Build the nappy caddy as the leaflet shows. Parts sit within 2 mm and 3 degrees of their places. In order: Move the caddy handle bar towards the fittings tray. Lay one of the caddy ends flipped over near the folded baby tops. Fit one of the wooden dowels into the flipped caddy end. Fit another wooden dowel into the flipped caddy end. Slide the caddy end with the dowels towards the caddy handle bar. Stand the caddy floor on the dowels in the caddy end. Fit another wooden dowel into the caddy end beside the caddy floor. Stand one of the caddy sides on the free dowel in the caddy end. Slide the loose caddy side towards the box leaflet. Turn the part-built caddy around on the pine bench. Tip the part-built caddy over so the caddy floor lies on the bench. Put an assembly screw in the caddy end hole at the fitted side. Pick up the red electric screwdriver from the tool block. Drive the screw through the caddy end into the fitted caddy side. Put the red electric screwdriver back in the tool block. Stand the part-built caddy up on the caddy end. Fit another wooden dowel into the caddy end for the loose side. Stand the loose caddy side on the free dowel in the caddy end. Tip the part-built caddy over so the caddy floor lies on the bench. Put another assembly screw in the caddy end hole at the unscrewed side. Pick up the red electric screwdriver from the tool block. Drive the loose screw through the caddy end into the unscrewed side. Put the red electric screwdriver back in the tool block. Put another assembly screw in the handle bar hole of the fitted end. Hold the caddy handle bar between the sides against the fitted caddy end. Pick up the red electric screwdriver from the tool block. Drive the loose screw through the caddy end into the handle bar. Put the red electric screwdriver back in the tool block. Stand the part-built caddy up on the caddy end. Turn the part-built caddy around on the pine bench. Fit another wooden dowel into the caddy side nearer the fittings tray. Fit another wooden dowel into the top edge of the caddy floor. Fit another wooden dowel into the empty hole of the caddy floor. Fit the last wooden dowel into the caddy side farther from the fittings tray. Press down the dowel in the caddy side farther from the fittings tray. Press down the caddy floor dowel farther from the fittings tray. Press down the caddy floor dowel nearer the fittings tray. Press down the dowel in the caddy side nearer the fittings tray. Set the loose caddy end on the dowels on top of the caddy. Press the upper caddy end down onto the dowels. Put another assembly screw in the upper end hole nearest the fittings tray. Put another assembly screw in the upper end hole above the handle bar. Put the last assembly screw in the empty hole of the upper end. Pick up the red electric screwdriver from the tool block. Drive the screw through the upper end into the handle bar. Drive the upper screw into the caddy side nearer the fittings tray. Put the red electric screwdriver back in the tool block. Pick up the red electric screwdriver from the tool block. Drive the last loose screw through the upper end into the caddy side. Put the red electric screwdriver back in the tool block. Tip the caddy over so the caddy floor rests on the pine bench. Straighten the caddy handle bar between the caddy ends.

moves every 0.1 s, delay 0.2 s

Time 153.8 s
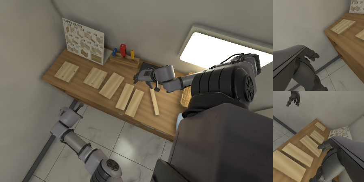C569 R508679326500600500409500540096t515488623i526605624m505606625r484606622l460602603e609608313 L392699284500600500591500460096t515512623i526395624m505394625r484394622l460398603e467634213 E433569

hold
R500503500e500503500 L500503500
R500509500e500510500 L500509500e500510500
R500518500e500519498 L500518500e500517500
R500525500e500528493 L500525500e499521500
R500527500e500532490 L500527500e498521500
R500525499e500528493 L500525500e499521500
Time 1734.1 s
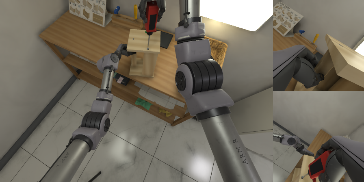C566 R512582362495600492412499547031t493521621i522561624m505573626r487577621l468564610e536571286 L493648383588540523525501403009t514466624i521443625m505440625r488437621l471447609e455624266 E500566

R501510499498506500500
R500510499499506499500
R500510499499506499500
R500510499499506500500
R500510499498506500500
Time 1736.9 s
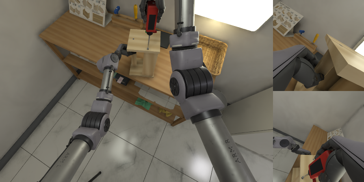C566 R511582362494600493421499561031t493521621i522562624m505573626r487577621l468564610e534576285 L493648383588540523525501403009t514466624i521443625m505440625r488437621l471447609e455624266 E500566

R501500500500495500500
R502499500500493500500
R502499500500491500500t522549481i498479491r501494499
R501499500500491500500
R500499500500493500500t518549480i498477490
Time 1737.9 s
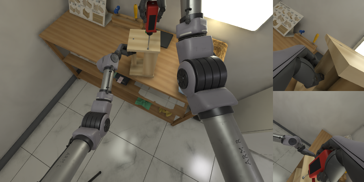C566 R512582362495599490410500544033t497521622i522564625m505574626r487576621l468564610e537567286 L493648383588540523525500403009t515466624i521443625m505441625r488437621l471447609e455624266 E500566

hold
R500500500
R500501499501500499500t517547481
R499501498
R499502498501500500500
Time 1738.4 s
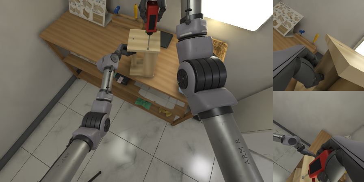C566 R512582362495599491410500544032t495521621i522564624m505574626r487577621l468564610e537568286 L493648383588540523525500403009t515466624i521443625m505441625r488437621l471447609e455624266 E500566

R500502499502500500500
R500503498 Lt510459477m500518490r500508497
hold
R500503498501499499500
R500504499t517547482i498478491
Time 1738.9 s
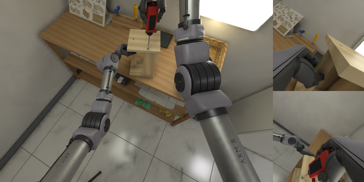C566 R512582361496600494410499545032t495521621i522563624m505574626r487577621l468564610e536572286 L493648383588541523525500403009t515466624i521443625m505441625r488437621l471447609e455624266 E500566

hold
hold
R500504499
R500505499t516546482r501494499
hold
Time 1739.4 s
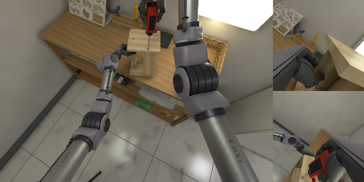C566 R512582361496600495410499544032t494522621i522563624m505574626r487577621l468564610e536573286 L493648383588541523525500403009t515466624i521443625m505441625r488437621l471447609e455624266 E500566

hold
Rt523545484i499483492r501492499
R502505501
hold
hold
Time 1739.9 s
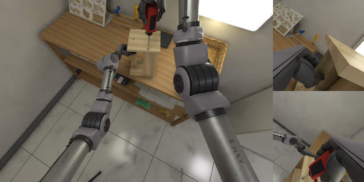C566 R511582360495600495409498541029t488522619i522560623m505574626r486578621l468564610e536573286 L493648383588540523525501403009t515466624i521443625m505441625r488437621l471447609e455624266 E500566

Rt525546484i499484493
R502506500
hold
R502506501499504499500
R501506501
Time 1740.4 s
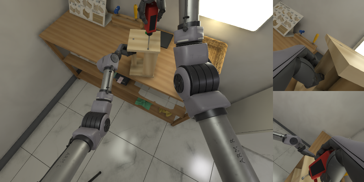C566 R511582360495600495409498541029t488522619i522560623m505574626r486578621l468564610e536573286 L493648383588540523525501403009t515466624i521443625m505441625r488437621l471447609e455624266 E500566

Rt527546484
R501507500
hold
hold
hold
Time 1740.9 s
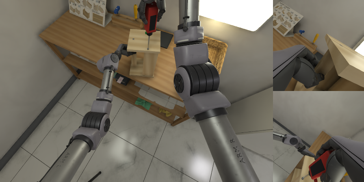C566 R511582360495600495409498541029t488522619i522560623m505574626r486578621l468564610e536573286 L493648383588540523525501403009t515466624i521443625m505441625r488437621l471447609e455624266 E500566

Rt528547483
R502507501
hold
R501508500t529547483m500479493
R501508500
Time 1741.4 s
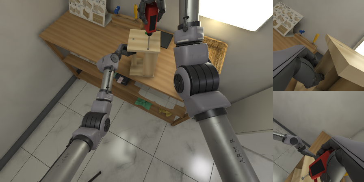C566 R511582361495600494409498541029t488522619i522560623m505574626r486578621l468564610e536573286 L493648383588540523525501403009t515466624i521443625m505441625r488437621l471447609e455624266 E500566

hold
Rt530547483
hold
R502508500
Rt531547483
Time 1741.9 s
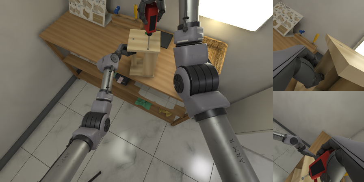C566 R511583361495600495409498541029t488522619i522560623m505574626r486578621l468564610e536573286 L493648383588540523525501403009t515466624i521443625m505441625r488437621l471447609e455624266 E500566

R502509501
hold
R501509500t532548482
hold
R501509500
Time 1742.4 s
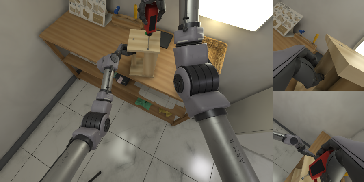C566 R511583361495600495409498540029t488522619i522560623m505574626r486578621l468564610e536573286 L493648383588540523525501403009t515466624i521443625m505441625r488437621l471447609e455624266 E500566

Rt533548482
hold
R502509500
hold
R502510500t534548482
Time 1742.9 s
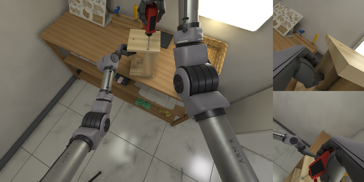C566 R511583361495600495409498540030t489522619i522560623m505574626r486578621l468564610e536574286 L493648383588540523525501403009t515466624i521443625m505441625r488437621l471447609e455624266 E500566

hold
hold
R501510500
Rt534549481r500493499
hold
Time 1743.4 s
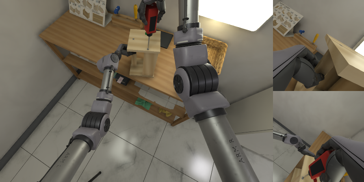C566 R511583361496600495409498540030t490522620i522560623m505574626r487577621l468564610e536574286 L493648383588540523525501403009t515466624i521443625m505441625r488437621l471447609e455624266 E500566

R501510500
hold
R501510500
hold
R501510500
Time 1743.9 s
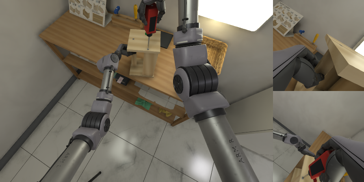C566 R511583361496600495408498540031t491522620i522561623m505574626r487577621l468564610e536574286 L493648383588540523525501403009t515466624i521443625m505441625r488437621l471447609e455624266 E500566

R501510500
R501510500
Rt534549480r500493499
hold
hold
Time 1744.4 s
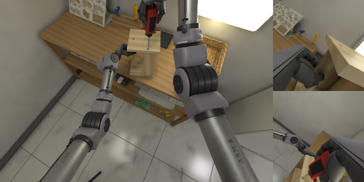C566 R511584361496600495408498540031t491522620i522561623m505574626r487577621l468564610e536574286 L493648383588540523525501403009t515466624i521443625m505441625r488437621l471447609e455624266 E500566

hold
hold
Rt535550480m500479492r500493499
hold
hold
R501510500
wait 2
R501511500
hold
Rt527548482i499482493m500480494
hold
R501512500
hold
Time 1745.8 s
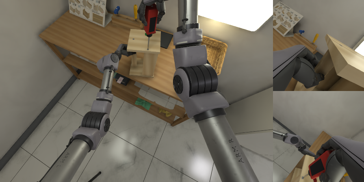C566 R511584361496600495408498540030t490522619i522560623m505574626r487577622l468564610e536574285 L493648383588540523525501403009t515466624i521443625m505440625r488437621l471447609e455624266 E500566

hold
hold
hold
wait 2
R501512499498501499500
R502512499498498499500
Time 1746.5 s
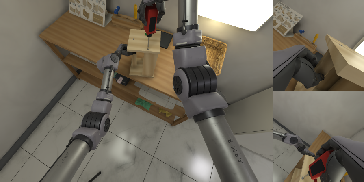C566 R511584361495600495409498541030t489522619i522560623m505574626r487577622l468564610e536575285 L493648383588540523525501403009t515466624i521443625m505440625r488437621l471447609e455624266 E500566

R503511499499495499500
R502511499499494499500
R502511499498492499500
R502511500498492499500
R502511499498492499500
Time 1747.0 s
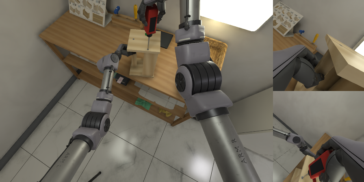C566 R512584361496600495405498530031t493521620i522562624m505574626r487577622l468564610e537570286 L493648383588540523525501403009t515466624i521443625m505440625r488437621l471447609e455624266 E500566

R501511499498494499500
R501511499498497500500
hold
R500511498499500500500
hold
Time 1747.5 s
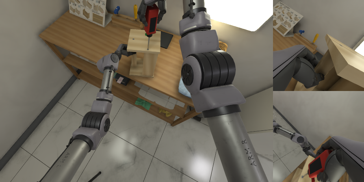C566 R513584361497600494402498521033t496521621i522564624m505574626r487576621l468564610e538562286 L493648383588540523525501403009t515466624i521443625m505440625r488437621l471447609e455624266 E500566

hold
R500511499
hold
hold
R500509499
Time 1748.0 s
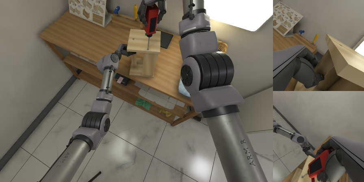C566 R512584361497600495402498521033t496521621i522564624m505574626r487576621l468564610e538563286 L493648383588540523525501403009t515466624i521443625m505440625r488437621l471447609e455624266 E500566

R500506499
R500504499
R500501499
R500498500
R500495500
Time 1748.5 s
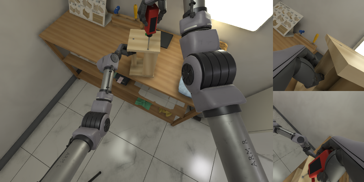C566 R513583360497600494402499521033t497521621i522564625m505574626r487576621l468564610e538562286 L493648383588540523525501403009t515466624i521443625m505440625r488437621l471447609e455624266 E500566

R500493500
R499490501500502500500
R499486502501506500500
R498484502501510500500t522548480i498477490r501493499
R498484501501514500500
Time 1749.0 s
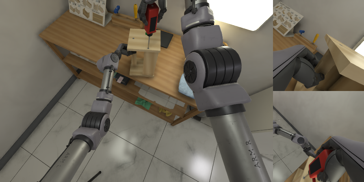C566 R512581360497600493403499523033t497521622i522565625m505575627r487576622l468564610e538560286 L493648383588540523525501403009t516466624i521443625m505441625r488438621l471447609e455624266 E500566

R498486501500516500500
R499485501500517500500
R499485502500517500500
R498487502500515500500t516548479
R498488501500513499500
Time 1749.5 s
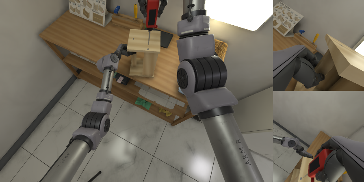C566 R512574361495600494413499549034t501521622i522566625m505575627r487575622l468564610e536567286 L493648382588541523525500403009t515466624i521443625m505441625r488438621l471447609e455624266 E500566

R499493501500507499500
hold
R500499501500500500500t516547480r501493499
hold
L500499501500500500500
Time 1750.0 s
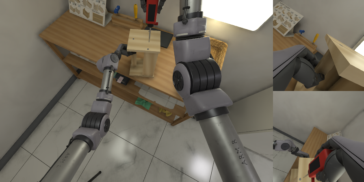C566 R511571361495600495419499559034t499521622i522566625m505575627r487576622l468564610e534568286 L493648382588541523525500403009t515466624i521443625m505441625r488438621l471447609e455624266 E500566

hold
hold
hold
L500499501500500500500
hold
Rt516547481
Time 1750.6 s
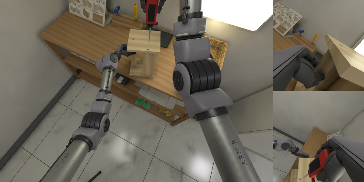C566 R511571361495600495419499559033t498522622i522566625m505575627r487576622l468564610e534568286 L493648382589540522524501403009t515466624i521443625m505441625r488438621l471447609e455624266 E500566

hold
Lt509460479m500517491r500507497
Rt515541486i498480492m500481493r501493499 Lt504480493i499513495m500509496r500503499
Rt515536489i499483493m500482494r501494499 Lt500501500i500499500m500501500r500499500
Rt514532492i499485495m500483495 Lm500499500l500499500
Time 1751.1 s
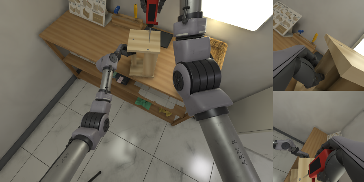C566 R511571361495600495419499559033t497522621i522565625m505575627r487576622l468564610e534568286 L493648382589540522523501403009t515466624i521443625m505441625r488438621l471447609e455624266 E500566

Rt513530493i499486495m500484495r501495499 Li500499500r500499500
Rt511529493m500485495 Lt501499500i500499500m500499500r500499500l500498500
Rt510528494i499487496r501496499 Lt501500500i500499500m500498500r500498500l499498500
Rt509527494i499488496m500486496 Lt501504500i501494500m500495500r500495500l499494500
Lt501507500i501491500m500491500r499491500l498491500
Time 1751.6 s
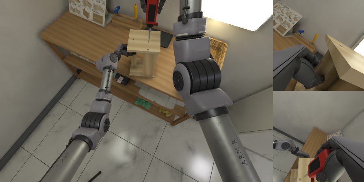C566 R511571361495600495419499559035t499520622i522565625m505574627r487575622l468564610e534568286 L493648382589540522524501403015t514470624i521441626m505439625r488436621l470445609e455624266 E500566

Rt509526494m500487496r501497500 Lt501511500i501488500m500489500r499489500l497486500
Rt508526495 Lt500510500i501488500m500488500r499488500l498489501
Lt500509500i501489500m500489500r499488500l497485500
Lt500506500i501492500m500492500l498488500
Rt508525495i499489497r501496499 Lt500504500m500497500r500496500
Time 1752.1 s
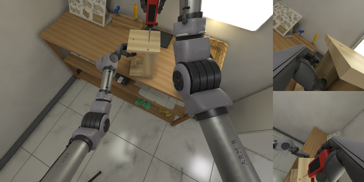C566 R511571361495600495419499559035t499520622i522565625m505574627r487575622l468564610e534568286 L493648382589540522524501403042t515482624i523425626m505424625r486421621l467429610e455624266 E500566

Lr500500501
Lr500502500
Lr500503500
Rt507525495r501497499 Lr500503500
Rr501497499
Rt506525495r501497499
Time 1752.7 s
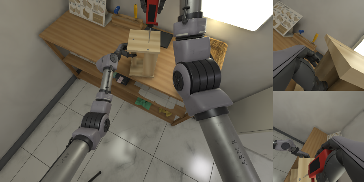C566 R511571361495600495419499559035t499520622i522565625m505574627r487575622l468564610e534568286 L493648382589540522524501403050t515486624i523421626m505421625r486419621l465420609e455624266 E500566

Ri499490497r501497500
Rr501497500
L494498499500498500500
L485494498499497500500
L478491496499497500500
